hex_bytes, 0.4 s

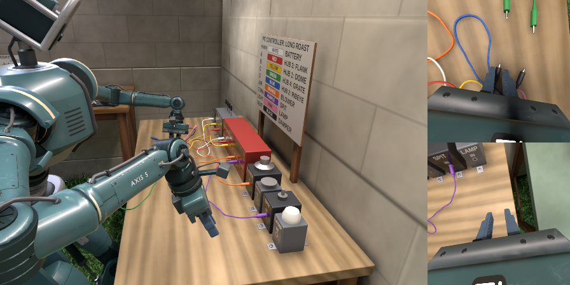R -1 441 534, 40 91 8, 20 0 -98, 26. L -178 561 1210, -9 94 -33, -95 1 30, 17. Base. Camera 579, 0 40 92, 100 -1 0

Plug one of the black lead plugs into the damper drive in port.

800800800800800800C437D58037F2800800800D93800800800
